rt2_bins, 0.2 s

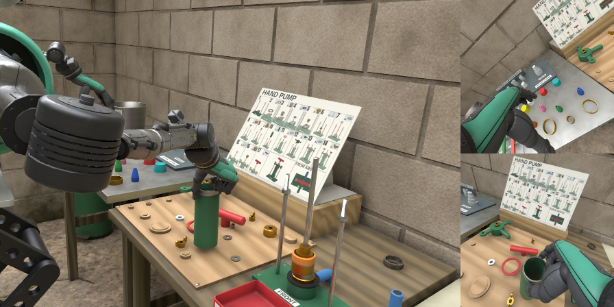R 467 -229 152, 0 41 -91, 100 4 2, 33, tips 15 14 124, 13 81 125, 7 43 70, -10 40 62, -21 39 55. L 385 348 241, 0 0 -100, -100 0 0, 96, tips 15 12 123, 21 -106 124, 4 -106 125, -12 -107 122, -28 -104 102. Camera -24 -956 501, 58 77 -27, 81 -59 6

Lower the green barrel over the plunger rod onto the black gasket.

0 128 125 160 128 128 115 207 128 128 128 128 128 128 128 128 127 128 128 127 128 128 128 128 128 128 128 128 128 0 128 128 128 128 128 128 128 128 128 128 128 128 128 128 128
